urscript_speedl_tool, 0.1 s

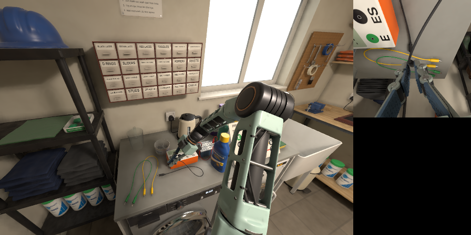R -30 585 499, -59 80 -9, 42 20 -89, 11. Base. Camera 1604, 0 49 87, 100 0 0

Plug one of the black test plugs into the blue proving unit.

speedl(in_tool([0.071, -0.046, -0.124, -0.09, 0.58, -0.39]), a=5)
rq_move(254)
set_base([0.000, 0.000, 0.00])
